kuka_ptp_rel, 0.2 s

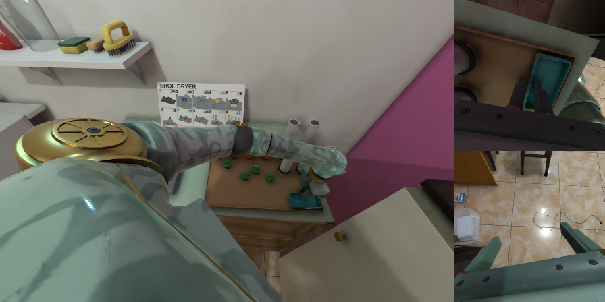R joints -21 -1 53 34 124 22 112, -203 -455 516, -41 -42 -81, -84 51 16, 110. L joints 67 12 -80 63 92 -95 36, 528 79 811, -1 0 -100, -68 -73 1, 17. Torso joints 355. Base. Head 50 49. Camera 110 59 1389, 43 50 -75, 76 -65 0

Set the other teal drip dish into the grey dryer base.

R: PTP_REL {A1 -0.02, A2 -0.03, A3 -0.01, A4 0.06, A5 0.03, A6 0.03, A7 -0.04}
L: GRIP(0.0)
